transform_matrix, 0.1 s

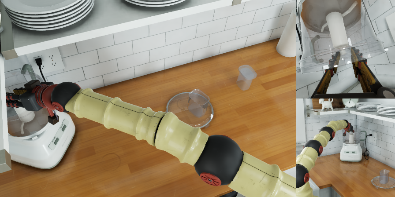R 1132 -32 302, 91 -1 -42, 11 97 21, 34. Camera 478 308 992, 28 -57 -78, -91 -42 -2
matrix: -0.411 0.110 0.905 1.132 0.232 0.973 -0.012 -0.032 -0.882 0.205 -0.425 0.302; gripper: 0.034

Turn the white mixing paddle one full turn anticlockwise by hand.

matrix: -0.411 0.109 0.905 1.126 0.235 0.972 -0.011 -0.032 -0.881 0.208 -0.425 0.303
